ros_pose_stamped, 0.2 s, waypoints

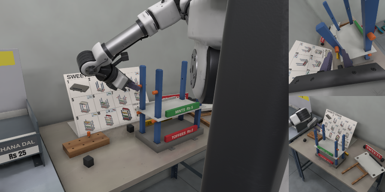R 722 -137 251, 14 -86 -49, -96 0 -27, 30. Base. Camera 69 283 457, 77 -56 -31, -58 -81 1
pose: {position: {x: 0.7219, y: -0.1368, z: 0.2506}, orientation: {x: 0.562, y: -0.654, z: 0.431, w: 0.265}}
gripper: {position: 0.0303}
base: {forward: 0.0000, left: 0.0000, turn_left: 0.000}

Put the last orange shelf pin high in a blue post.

pose: {position: {x: 0.7338, y: -0.0954, z: 0.2478}, orientation: {x: 0.592, y: -0.635, z: 0.426, w: 0.256}}
base: {forward: 0.0000, left: -0.0001, turn_left: 0.000}
